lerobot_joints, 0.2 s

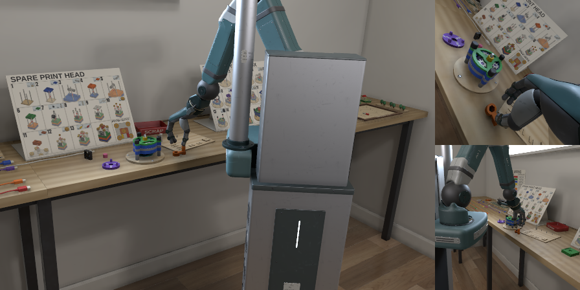R joints -57 22 137 -15 0, 287 375 51, 0 0 -100, 55 84 0, 32, tips 15 24 124, 24 71 125, 6 71 125. Torso joints 610. Base. Camera -1191 221 558, 94 1 -33, 2 -100 4
{"j1.pos": -56.8, "j2.pos": 21.5, "j3.pos": 136.9, "j4.pos": -15.5, "j5.pos": 0.2, "grip.pos": 33, "thumb_x.pos": 15.4, "thumb_y.pos": 24.1, "thumb_z.pos": 123.8, "index_x.pos": 23.7, "index_y.pos": 70.5, "index_z.pos": 125.0, "middle_x.pos": 6.2, "middle_y.pos": 70.7, "middle_z.pos": 125.0, "t1.pos": 609.5, "forward.pos": 0.0, "left.pos": 0.0, "turn_left.pos": 0.0}

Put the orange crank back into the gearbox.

{"j1.pos": -56.9, "j2.pos": 21.5, "j3.pos": 137.0, "j4.pos": -15.5, "j5.pos": 0.3, "grip.pos": 35, "thumb_x.pos": 15.5, "thumb_y.pos": 22.5, "thumb_z.pos": 124.0, "index_x.pos": 23.6, "index_y.pos": 71.1, "index_z.pos": 125.1, "middle_x.pos": 6.1, "middle_y.pos": 71.5, "middle_z.pos": 125.1, "t1.pos": 609.5, "forward.pos": 0.0, "left.pos": 0.0, "turn_left.pos": 0.0}
